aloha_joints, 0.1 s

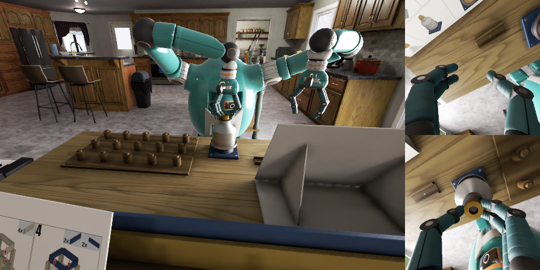R joints 140 49 -89 121 -63 76 34, 341 -15 167, 0 0 -100, -48 -88 0, 26, tips 0 -22 145, 12 22 146, -12 21 146. L joints 140 89 -98 117 -65 89 -77, 421 266 205, 1 0 -100, -65 -76 0, 52, tips 0 35 146, 12 -34 147, -12 -34 147. Torso joints 413. Base. Camera 1097 -114 423, -91 0 -42, 0 100 0
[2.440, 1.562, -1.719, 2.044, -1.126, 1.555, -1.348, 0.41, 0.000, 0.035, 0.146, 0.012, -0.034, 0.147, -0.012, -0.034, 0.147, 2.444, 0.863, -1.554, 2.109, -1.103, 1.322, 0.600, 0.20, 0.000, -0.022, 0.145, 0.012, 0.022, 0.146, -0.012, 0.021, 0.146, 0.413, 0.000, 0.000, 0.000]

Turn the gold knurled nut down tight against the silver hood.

[2.437, 1.560, -1.721, 2.043, -1.128, 1.553, -1.349, 0.42, 0.000, 0.036, 0.146, 0.012, -0.035, 0.147, -0.012, -0.034, 0.147, 2.507, 0.867, -1.633, 2.109, -1.068, 1.266, 1.036, 0.09, 0.000, -0.007, 0.140, 0.012, 0.011, 0.143, -0.012, 0.010, 0.143, 0.414, 0.000, 0.000, 0.000]
